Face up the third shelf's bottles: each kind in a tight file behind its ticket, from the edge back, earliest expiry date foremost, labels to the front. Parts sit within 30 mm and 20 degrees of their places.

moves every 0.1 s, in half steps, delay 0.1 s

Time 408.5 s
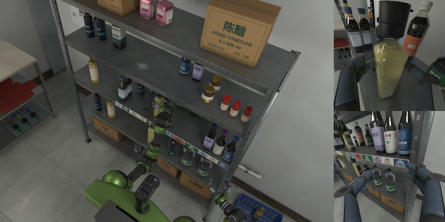C547 R607860445503509600600500497075t500453646i512545647m488545646e588932375 L511828578464526590593500537060t500536646i512459647m488460647e496892491

Lt500461483i500535490m500534490
L497494499t500463484
L497488499t500462484i500536489m500535490
L498480497t500463485i500537489
L498470497502502499500t500464485
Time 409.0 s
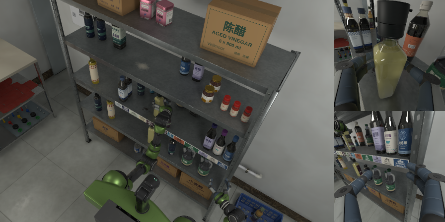C547 R607860445503509600600500497075t500453646i512545647m488545646e588932375 L511828578464526590593500537054t500532644i512461647m488462647e496891491

L497468495
L497472495
L498480497
hold
hold
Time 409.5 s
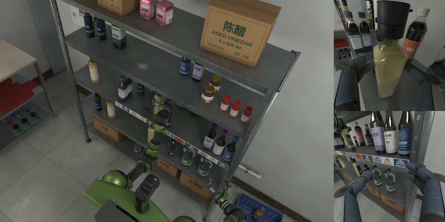C547 R607860445503509600600500497075t500453646i512545647m488545646e588932375 L511823578465526590593500536054t500532644i512461647m488462647e497888493

L499494496
hold
hold
hold
hold
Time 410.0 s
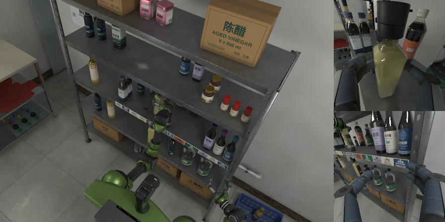C547 R607860445503509600600500497075t500453646i512545647m488545646e588932375 L511823578465526590593500536054t500532644i512461647m488462647e497888493

L498494494
hold
hold
hold
hold
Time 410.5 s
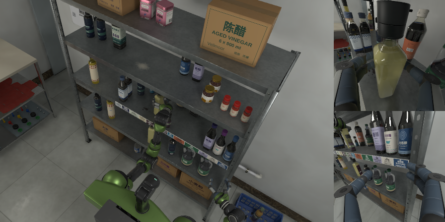C547 R607860445503509600600500497075t500453646i512545647m488545646e588932375 L511823578465526590593500536054t500532644i512461647m488462647e497888493

L502494489
L505494478
L513494458
L517494439
L513494417
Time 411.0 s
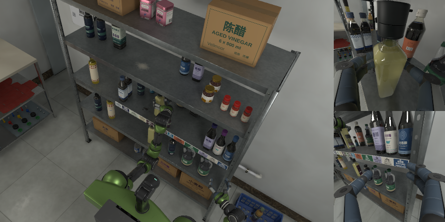C547 R607860445503509600600500497075t500453646i512545647m488545646e588932375 L513823574465526590593500536054t500532644i512461647m488462647e498889492

L503496402
L488496386
L477496377
L471500375500502500500
L475508385498506501500
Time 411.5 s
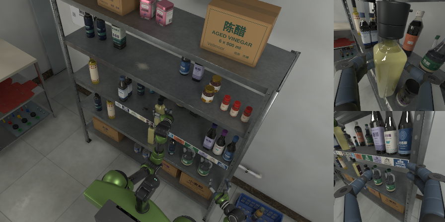C547 R607860445503509600600500497075t500453646i512545647m488545646e588932375 L512823552466525590593500536054t500532644i512461647m488462647e505893485

L489522409498516501500
L502538434498526501500t500464486m500536489
L515550457500536500500
L519554471500542500500
L516542477500546500500
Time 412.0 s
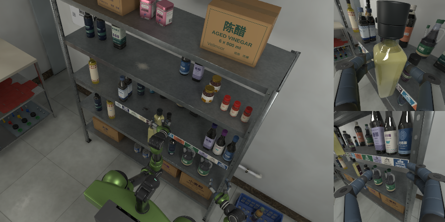C547 R607860445503509600600500497075t500453646i512545647m488545646e588932375 L512830536481525595598500520054t500532644i512461647m488462647e506900478

L507522478500548500500
L496494479500548500500
L487472480500548500500
L482460480500548500500
L481454479500548500500
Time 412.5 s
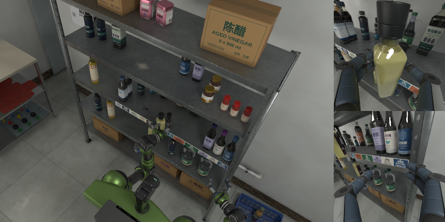C547 R607860445503509600600500497075t500453646i512545647m488545646e588932375 L514832532514525596599500486054t500532644i512461647m488462647e493905484

L481452474500548500500
L483452466498548501500
L486452445498548501500
L489450421500548500500
L494450396500548500500
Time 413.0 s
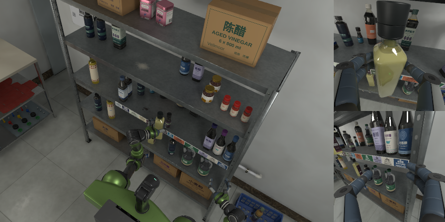C547 R607860445503509600600500497075t500453646i512545647m488545646e588932375 L512823524545526585588500453054t500532644i512461647m488462647e476894499

L497450382500548500500
L502450375500548500500
L501448373500548500500
L499446374498548501500
L499442377498548501500
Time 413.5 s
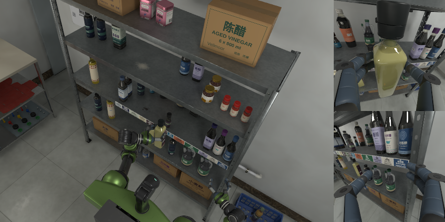C547 R607860445503509600600500497075t500453646i512545647m488545646e588932375 L512814499572525565567501426054t500532644i512461647m488462647e466880507

L493432383498548501500
L488422391499548498500
L483412397499548498500
L478406400499548498500t500465487i500537488
L476402401500548500500
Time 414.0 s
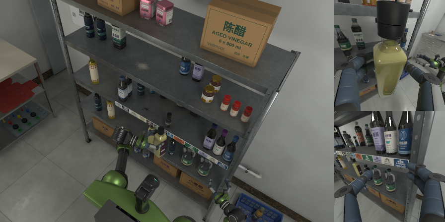C547 R607860445503509600600500497075t500453646i512545647m488545646e588932375 L511799475589526537538501407054t500532644i512461647m488462647e457861512

L477402403500548500500
L480402403499548498500
L480400403499548498500
L480400403499548498500
L479400406499546498500
